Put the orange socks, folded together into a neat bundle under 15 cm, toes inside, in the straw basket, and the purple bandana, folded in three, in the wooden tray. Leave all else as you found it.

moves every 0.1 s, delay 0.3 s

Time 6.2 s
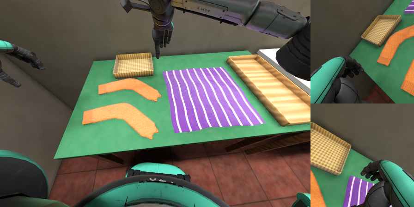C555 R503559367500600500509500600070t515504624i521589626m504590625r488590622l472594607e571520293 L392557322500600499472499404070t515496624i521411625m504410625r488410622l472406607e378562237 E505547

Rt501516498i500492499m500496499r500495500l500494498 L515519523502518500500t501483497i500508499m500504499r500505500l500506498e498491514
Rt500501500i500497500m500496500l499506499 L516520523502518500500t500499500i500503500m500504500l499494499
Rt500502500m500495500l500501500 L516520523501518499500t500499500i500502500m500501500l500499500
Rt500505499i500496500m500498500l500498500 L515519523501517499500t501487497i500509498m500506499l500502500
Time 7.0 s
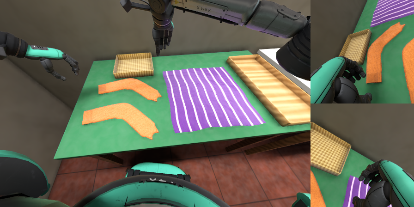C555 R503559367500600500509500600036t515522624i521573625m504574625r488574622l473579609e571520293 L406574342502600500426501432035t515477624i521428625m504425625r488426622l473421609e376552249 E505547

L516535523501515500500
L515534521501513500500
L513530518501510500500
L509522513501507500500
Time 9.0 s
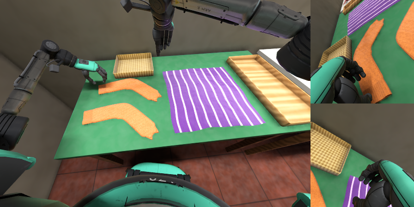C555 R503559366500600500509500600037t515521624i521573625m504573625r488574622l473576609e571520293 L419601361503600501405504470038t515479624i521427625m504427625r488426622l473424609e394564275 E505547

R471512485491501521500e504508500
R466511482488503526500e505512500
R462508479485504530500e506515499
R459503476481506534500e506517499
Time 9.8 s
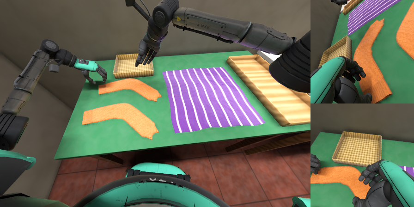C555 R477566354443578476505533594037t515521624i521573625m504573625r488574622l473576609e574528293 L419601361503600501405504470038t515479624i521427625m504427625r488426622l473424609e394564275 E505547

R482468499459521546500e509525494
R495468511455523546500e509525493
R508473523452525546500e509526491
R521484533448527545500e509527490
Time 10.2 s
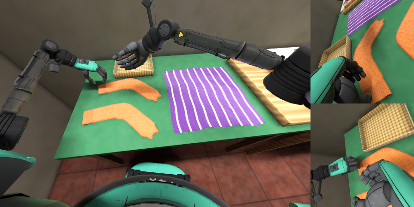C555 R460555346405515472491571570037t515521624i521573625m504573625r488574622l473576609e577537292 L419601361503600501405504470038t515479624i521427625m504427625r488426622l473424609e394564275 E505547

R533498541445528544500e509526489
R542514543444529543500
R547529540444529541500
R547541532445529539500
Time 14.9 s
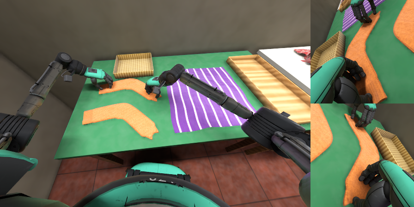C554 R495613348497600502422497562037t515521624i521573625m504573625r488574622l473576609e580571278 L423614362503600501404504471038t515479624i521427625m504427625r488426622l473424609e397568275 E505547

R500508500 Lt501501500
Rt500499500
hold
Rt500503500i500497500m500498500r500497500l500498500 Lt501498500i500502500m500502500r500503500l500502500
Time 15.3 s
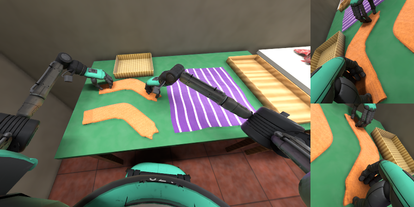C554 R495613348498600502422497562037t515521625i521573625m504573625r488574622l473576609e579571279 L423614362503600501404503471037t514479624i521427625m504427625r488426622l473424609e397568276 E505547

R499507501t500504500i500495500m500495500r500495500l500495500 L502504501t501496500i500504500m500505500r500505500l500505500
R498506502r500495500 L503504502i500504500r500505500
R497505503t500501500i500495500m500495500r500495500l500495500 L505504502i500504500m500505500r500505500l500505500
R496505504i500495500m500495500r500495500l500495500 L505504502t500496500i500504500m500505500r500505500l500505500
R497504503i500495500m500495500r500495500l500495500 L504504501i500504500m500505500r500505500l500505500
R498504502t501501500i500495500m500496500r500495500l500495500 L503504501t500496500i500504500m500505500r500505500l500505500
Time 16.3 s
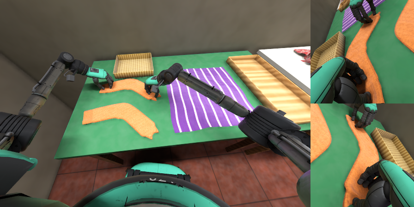C554 R493613349498600502422497562029t514519625i521563625m504563625r488563622l472566609e578570280 L425614363503600501404503471025t514476624i521435625m504437625r488437622l472434609e398568276 E505547

Ri500494500m500495500r500494500l500495500 Lt500495500i500504500m500505500r500505500l500505500
R499504501i500494500m500495500r500494500l500495500 L501504501t500495500i500504500m500505500r500505500l500505500
R499504501i500494500m500495500r500494500l500494500 L501504501t500495500i500505500m500505500r500505500l500506500
Ri500494499m500495500r500494500l500494500 L502504501t500495500i500505500m500506500r500506500l500506500
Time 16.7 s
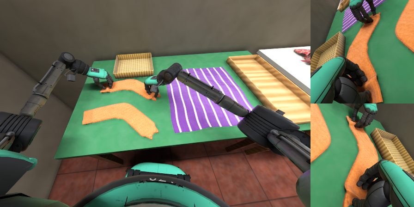C554 R493613349498600502422497562025t515518625i521558626m504558625r488557622l472560609e577570280 L425614363503600501404503471017t515472624i521439625m504442625r488442622l472440609e398568276 E505547

R499504501i500494499m500495500r500495500l501494500 Lt500494500i500505500m500506500r500506500l501506500
R499504502m500495500 L501504500t501494500i500505500m500506500
R499502501t501513499i500496499m500498499e501497501 L501502500t501494500i500505500
R499498500t502531492i499489495m500494496 L501498500t501492500i500506499
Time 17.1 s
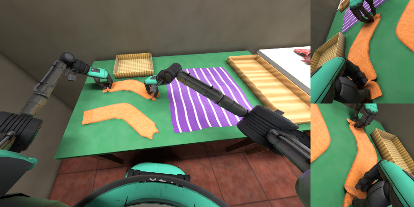C554 R492613350498600502422497562017t515519625i521550625m504552626r487549622l472552609e577570280 L426614363503600501404504471005t514467625i521445625m504449626r487449622l472448609e399569276 E505547

R500487499t504544483i497482490m501490494 L500488498t501489497m500504498
R500474496t505540480i496481489m501488494 L500475496t503472489i498515494m501508495
R500462490t506536482i494482490 L500463490t506458478i497523489m501513492
R499457483i496481489m500488495 L501457484t507455474i498525487m502513492
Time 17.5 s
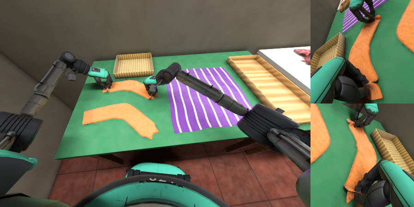C555 R492612349498600502422497562000t515532623i523544624m504547624r488547622l473549609e577569280 L427613363503600501404503471000t515465626i521449626m504451627r488453622l473451609e399568276 E505547

R499459474t507534482i496480488m500488494 L500459477
R499465467500500500500 L499465470500501500500
R499476460500501500500t508533482m501487492 L499476464e475489472
R498486456500502500500 L500486460499501500500t506457474i497527486
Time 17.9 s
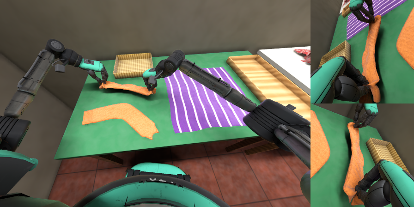C555 R492596344497600502422496562000t513539622i521545624m505548625r488547622l473549609e580566281 L427597358503600501404503471000t515462625i521449626m504453625r488453622l473451609e394566273 E505547

R499496456499503500500e512503492 L500495459499502499500
R499501459499503500500 L499501463
R499503469499502500500 L499504472499502500500
R499503481 L500503483
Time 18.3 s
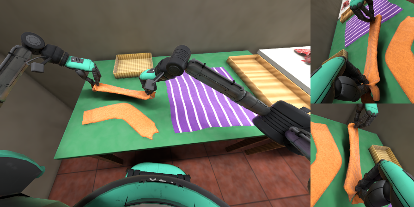C555 R491587326497600503423496564000t512541621i521545624m504548626r488547622l473549609e585565279 L426587341503600501404503473000t515461625i521448626m503454625r488453622l473451609e384561261 E505547

R499502492 L500501493
hold
R500500500
hold
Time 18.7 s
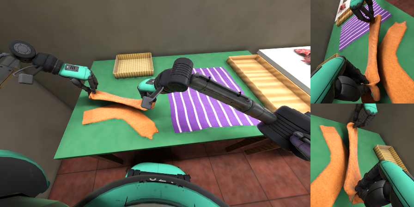C555 R491588315497600503425496566000t512541621i521545624m503548626r488547622l473549609e588567276 L426588331503600501403503474000t515461625i521448626m503454625r488453622l473451609e378557250 E505547

hold
R500500500500501500500
hold
hold
hold
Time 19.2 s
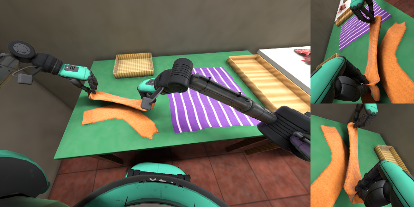C555 R491588315497600502425496566000t512541621i521545624m503548626r488547622l473549609e588567276 L426588331503600500403503474000t515461625i521448626m503454625r488453622l473451609e378557250 E505547

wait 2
R500504498 L500504498
R499509495 L499510495
R498517491 L498517491
R497523487 L497523486
R496527481 L496527481
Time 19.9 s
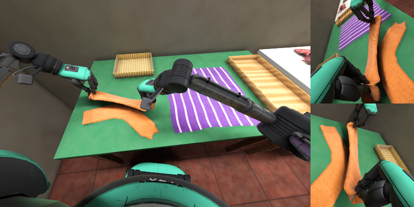C555 R490589314497600502425496566000t512541621i521545624m503548626r488547622l473549609e588567276 L426589331503600500403503474000t515461625i521448626m503454625r488453622l473451609e378557249 E505547

R495528478 L494529479
R495527477 L494528478
R495524478 L495525479
R496520482 L496520482
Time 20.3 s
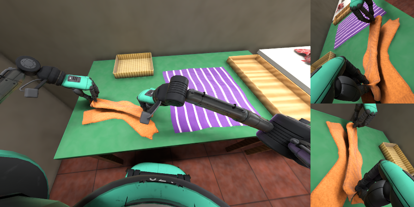C555 R489598309497600502425496566000t512541621i521545624m503548626r488547622l473549609e589572272 L425599325503600500403503474000t515461625i521448626m503454625r488453622l473451609e378560242 E505547

R498515486t508531483i497481489 L496515487t506458475i497526486
R499510491t506522490i498491495m501496496r499506501l498506501 L496509492t504470485i498516493m501501497r499494501l498494501
R501505495t504499500i500511502m500511499r499516501l498516501 L497505495t501497496i500496499m500485501r499486501l497484501
R502502497t503481503i500522502m500526502r500524500l499523500 L497502497t500517499i499486499m500478501r499477500l499477500
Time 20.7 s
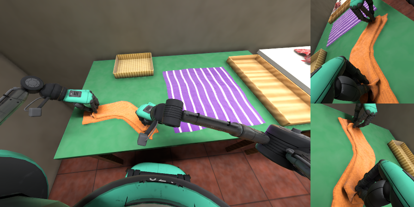C555 R487609300497600502425496566000t512541621i521545624m503548626r488547622l473549609e589577266 L422610316504600501403504474000t515461625i521448626m503455625r488453622l473451609e379565232 E505547

R502500497t503477503i499526501m501522500r500521500l500517500 L497501498t499522500i499480499m500476501r500483499l501483500
R503498497t501478503i498521500m501516500r501511499l501508499 L496498499t500523502i499480499m502480500r501491499l501491499
R503496497t500491501i499510500m501504499r501505499l501506499 L495494499t500501501i500498500m501499500r501502499l501503499
R504492497t500499500l501504499 L490487497t500499500i500501500m501501500r501498500l501499499
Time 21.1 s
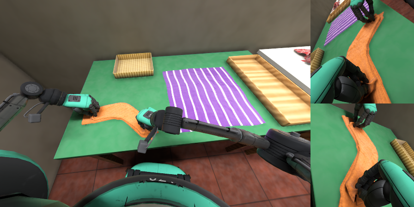C555 R487612297497600502425496566003t514539622i522554625m503559626r487561623l471563610e590578264 L421612313503600501403504474002t515461622i522444626m503443625r487440623l470437610e380566229 E505547

R504489497501500500500 L483482495t500502500i500497500m500498500r500492500l501493500
R504488497e505493502 L473479492t500506500i500493500m500494500l501491500
R504488497501500501500e506494501 L465479490
R503491497501500502500e506497499 L463483490
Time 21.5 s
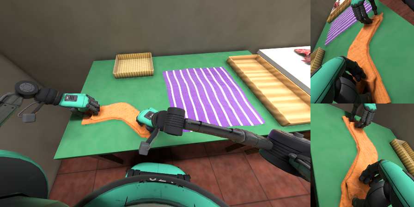C555 R488610296497600502425496566040t515519624i521574626m504573626r488573622l472575609e591578264 L418610313503600501403503474031t515476624i521431625m504430625r487433621l472431609e380566228 E505547

R502494498501500502500 L465488491m500499500l500499500
R501496500501500501500 L474491493
R500498500 L484494495
R500499499 L493498498
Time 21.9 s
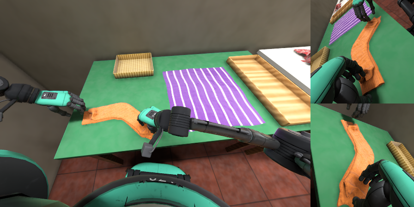C555 R490605294495600504425494566038t515521624i521574626m504573626r488574622l472575609e593576264 L404601309504600501403504474042t515482624i521424625m504424625r487424622l473422609e380565224 E505547

L498500500
L500500500
hold
R500501500
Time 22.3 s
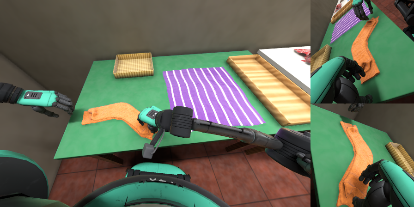C555 R490604294495600505425493566038t515521624i521574626m504573626r488574622l472575609e594576264 L396599307504600501403504474043t515482624i521424625m504424625r487424622l473421609e380564223 E505547

R500505501
R500510501501499500500
R500515501
R499518501500499501500
R499517500
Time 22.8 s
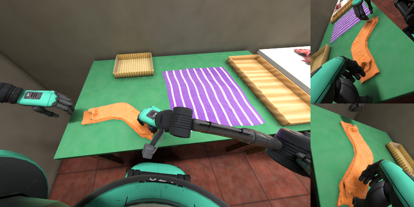C555 R490605294495600505425493566038t515521624i521574626m504573626r488574622l472575609e594576263 L396599307503600501403503474043t515482624i521424625m504424625r487424622l473421609e380564223 E505547

R499512500500499500500t500503501i500496500m500496500r500497500l500497500
R499507501t500505501i500494500m500494500r500495500l500495500
R499504502t500505500i500494500l500495500
R499505502t500506500i500494500m499494500r500495500l500495500
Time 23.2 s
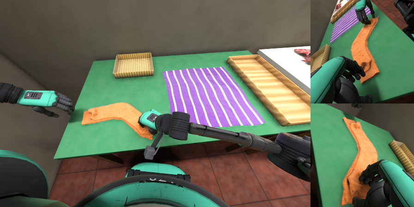C555 R490612295494600505424492565038t515521624i521574626m504573626r488574622l472575609e594578261 L396599307503600501403503474043t515482624i521424625m504424625r487424622l473421609e380564223 E505547

R498505502t500507500i500494500m499494500r500495500l500495500
R499504502i500493500m500494500r500495500l500495500
R499505502t500506500i500493500m500494500r500495500l500495500
R499505502t500507499i500493499m500494499r500495500l500495500
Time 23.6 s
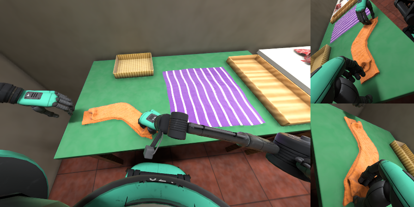C554 R489613295494600505424492564030t515523625i521568626m504568626r488569622l472571609e594578262 L396599307503600501403503474043t515482624i521424625m504424625r487424622l473421609e380564224 E505547

R499505502t500507499i500493499m500494499r500495500l500495500
R499504502t501506500i500493500m500494500r500495500l501495500
R499504501t500504500m500495500r500495500l501495500
R500504501t500504500i500494500m500495500r500495500l500495500
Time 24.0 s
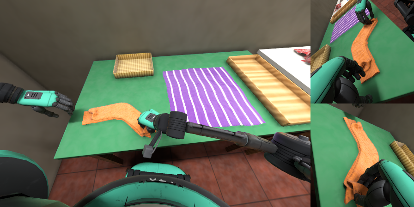C555 R488613296494600505424492564016t514529625i521560626m504560626r488562622l472564609e593578262 L396599307503600501403503474043t515482624i521424625m504424625r487424622l473421609e380564223 E505547

R500504501t500506500i500493499m500495500r500495500l500495500
R500504501i501493498m500495500r500495500l500495500
R500504501t500507500m500495500r500495500l500495500
R499504501t501511497i500494498m500497499r500494500l500494500
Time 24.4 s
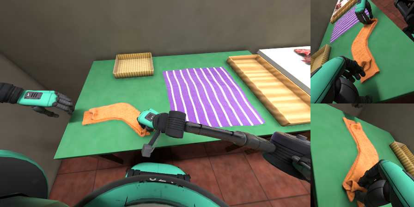C555 R488613297494600506424491564005t515534625i521554626m504555625r488557622l473558609e592578262 L396599307503600501403503474043t515482624i521424625m504424625r487424622l473421609e380564223 E505547

R499503502t503528489i498486494m501493496 L499500501
R497496502500498500500t505542478i496478489m501489494 L495500501
R494487503500495500500t506546473i495475487m501487493 L491499502
R488474505500491501500i493477487 L488499502e497494502
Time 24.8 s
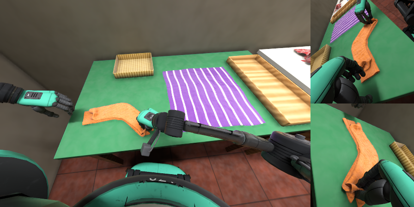C555 R487613297494600506424491564000t515535626i522550625m504551626r488551622l472552609e592578263 L396599307503600501403503474043t515482624i521424625m504424625r487424622l473421609e380564223 E505547

R482465506501489502500i495475486 L486500501
R474463508501487502500 L486500500
R468465510500486501500 L487500500
R462470512501487501500 L489500500
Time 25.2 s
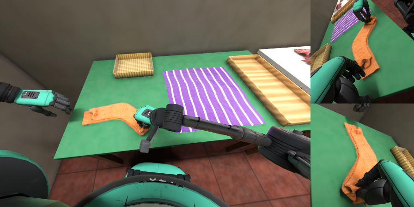C555 R484607298493600505419491558000t515539625i522549625m506550626r488547622l472548609e589576267 L393598307503600501403503474043t515482624i521424625m504424625r487424622l473421609e379563224 E505547

R458476513501487502500 L491500498
R455484514500487502500e460486522 L492500497
R453492515500487502500 L492499497
R452501515501487502500 L492499498
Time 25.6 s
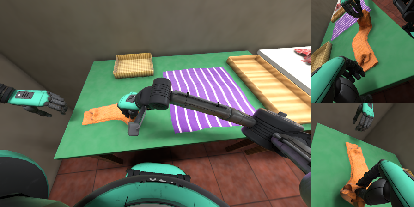C555 R470592303490599505410489541000t516540625i522550626m507551626r488547622l472548609e578571279 L387599308503600501403503474043t515482624i521424625m504424625r487424622l473421609e378562225 E505547

R452509515501487502500 L492500498
R456518514501486503500e461491505 L492500498
R462524512501486503500e467484506 L492500498
R471528510501488502500e472485504 L492500498
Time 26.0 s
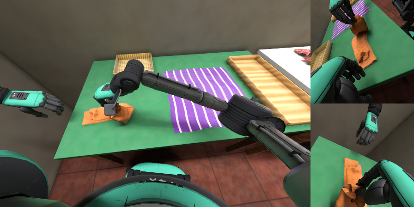C555 R450588309488599503403487522000t516540625i522550626m507551626r488547622l472548609e559565287 L384599307503600501403503474043t515482624i521424625m504424625r487424622l473421609e378562225 E505547

R479530508500489502500e476490500 L493499498
R486528506500490502500e481496497 L494499498
R492523504501493502500t506542475i496475487l500501500e486499497 L495499498
R496516502501495501500t503530484i497485492m497493495r499505501l499506501e491501497 L497500499
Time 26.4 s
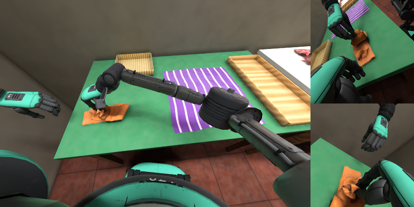C555 R433597314485599500401485502000t516540625i522550626m507551626r488547622l472548609e543559289 L380599306503600501403503474043t515482624i521424625m504424625r487424622l473421609e378562225 E505547

R498508501500497501500t501505496i499504499m498506499r499517502l498514501e495502498
Rt499486500i500517500m498514499r500519500l500519500e499499500
R501498501t500482501i499517500m499518500r501514499
R504489502t500480501i498518499m499516500r501508498e506489506
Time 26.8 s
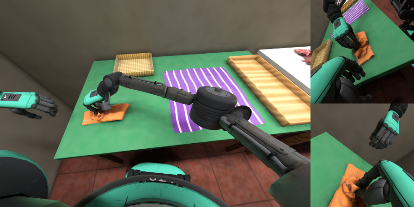C555 R428607316483599499402483490000t516539625i522550626m507551626r488548622l472550609e536558288 L378599305503600501403503474043t515482624i521424625m504424625r487424622l473421609e378561225 E505547

R508482502t500498501i498501500m499501501r500499499l501499499e511487508 L502500500
R517477504t500499500i499501500m500501500r500503500l501503500e519488509 L510499502
R526474506t500496500i500504500m500504500r500508500l500509500 L520499505
R536477509t500488500i500513500m500513500r500512500l500515500e535488509 L532498508
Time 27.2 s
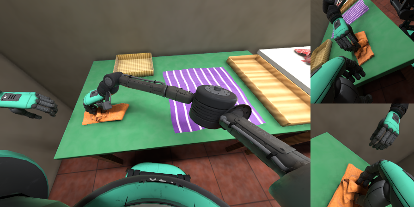C555 R428607316483598498402482489023t515528624i522565625m504566625r488566622l472568610e536556289 L378599305503600501403503474043t515482624i521424625m504424625r487424622l473421609e378561225 E505547

R543482511t500489500r500512500l500512500e540489506 L541497510
R547487512i500507500e542494502 L548498512
R549488512 L551498513
R550490513 L552498513e497496509
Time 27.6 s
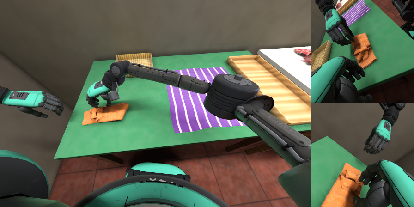C555 R437597318482598499402482490033t515523624i521571625m504571625r488571622l472574610e548551293 L384599307503600501403503474043t515482624i521424625m504424625r487424622l473421609e379562225 E505547

R550490513 L552497514
R550490513 L552497513501500499500
R550490512 L552497513
R549490512e532494490 L552498514501500501500
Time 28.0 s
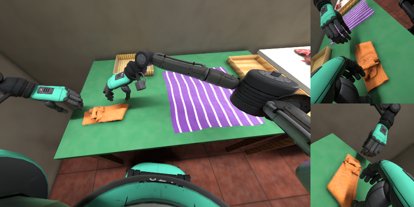C555 R460590324482598499402482490052t515514625i521580625m504580626r488581622l472583609e566549292 L407598312503600500403503474043t515482624i521424625m504424625r487424622l473421609e378562228 E505547

R547491512500500498500 L550500514500500502500
R540492511500500496500 L541502511499500504500e501492532
R533494509500500495500 L534504509499500507500e513520530
R529495508500500495500 L532506509498500508500e520532531
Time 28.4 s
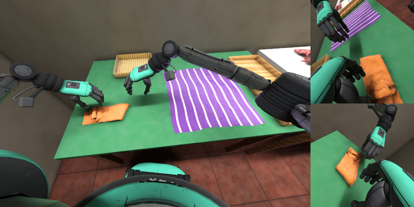C555 R482586329482598499402482490052t515514625i521580625m504580626r488581622l472583609e582548288 L430597318502600500403502475043t515482624i521424625m504424625r487424622l473421609e375556238 E505547

R529495508500500494500 L533507509497500510500
R528495507500500493500 L531507508497500511500
R521496506501500494500 L524505506499501509500
R513498503 L515504504499501505500
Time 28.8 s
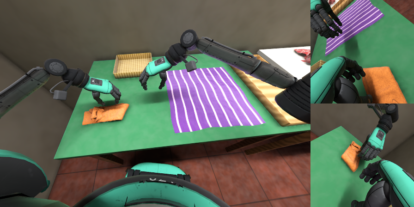C555 R498583334488599499401488490052t515514625i521580625m504580626r488581622l472583609e590545285 L446599322492600497403492475043t515482624i521424625m504424625r487424622l473421609e380560252 E505547

R505499501500500498500 L506502501500500502500
hold
L499500499500500500500
hold
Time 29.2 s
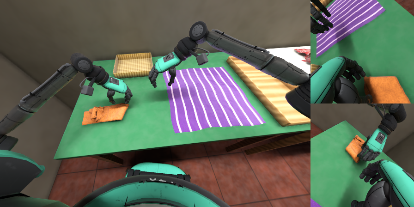C555 R507582336496600500401496490052t515514625i521580625m504580626r488581622l472583609e592542284 L456601324479598494405478477043t515482624i521424625m504424625r487424622l473421609e389567264 E505547

hold
L502503497500501500500
L503508494500502500500
L504514490500504500500
